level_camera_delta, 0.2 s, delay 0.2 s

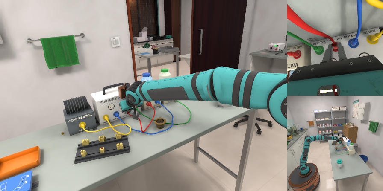R -128 444 832, -34 73 60, -87 0 -49, 17. Camera 496, -3 39 92, 100 8 0

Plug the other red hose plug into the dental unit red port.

R503489497500500500521
